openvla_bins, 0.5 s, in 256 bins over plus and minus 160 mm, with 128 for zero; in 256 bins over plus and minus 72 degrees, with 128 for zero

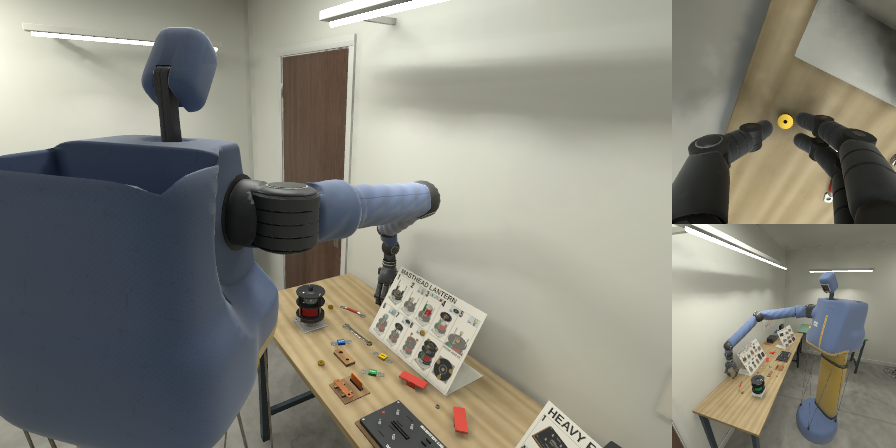R 227 349 1741, -3 95 32, -60 24 -76, 28, tips 0 -26 177, 15 24 178, -15 24 178. Base. Camera 1780, 3 -95 -32

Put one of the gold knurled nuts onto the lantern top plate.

128 148 135 128 128 128 47 128 128 128 128 128 128 128 128 128 128 128 128
